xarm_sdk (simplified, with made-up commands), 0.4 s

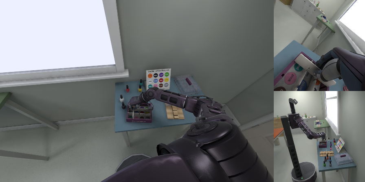R 424 -168 75, 1 13 -99, 51 85 11, 0, tips 12 33 104, 20 44 105, 5 44 105, -9 36 47, -18 35 43. Base. Camera 116 -37 718, 54 -27 -80, -46 -89 0
arm.set_servo_cartesian([424.3, -167.6, 75.2, 173.5, -3.3, 149.7])
arm.set_gripper_position(0)
arm.move_thumb(12.1, 32.7, 104.0)
arm.move_index(19.6, 44.3, 104.8)
arm.move_middle(4.8, 44.3, 105.4)
arm.move_ring(-8.7, 36.0, 47.2)
arm.move_little(-18.1, 34.8, 42.9)
base.move(0.0, 0.0, 0.0)

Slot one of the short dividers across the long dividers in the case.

arm.set_servo_cartesian([424.4, -168.4, 69.7, 173.4, 0.0, 149.8])
arm.move_thumb(13.5, 48.8, 97.0)
arm.move_index(18.0, 37.1, 101.8)
arm.move_middle(4.3, 35.5, 100.7)
arm.move_ring(-9.0, 35.5, 46.8)
arm.move_little(-17.4, 34.0, 43.4)
